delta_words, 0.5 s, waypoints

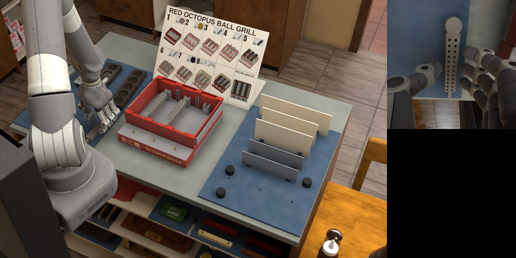R -351 1254 1259, -2 100 1, 88 2 -48, 31, tips 0 -28 176, 30 26 178, 0 26 178, -30 26 178. Base. Camera 2146, -1 72 70, 100 1 0

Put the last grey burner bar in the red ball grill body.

R down 17 near 2 tipaway 0 open 1t500500500i500500500m500500500r500500500 B500500500
